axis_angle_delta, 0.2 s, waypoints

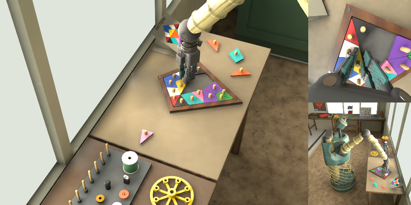R 702 -484 36, 0 0 -100, -75 66 0, 18. Base. Camera 523 787 1281, 16 -65 -74, -97 -23 -2

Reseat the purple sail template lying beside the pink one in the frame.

position: 0.0 0.0 1.6; rotation: -0.30 -0.95 0.12 0.1
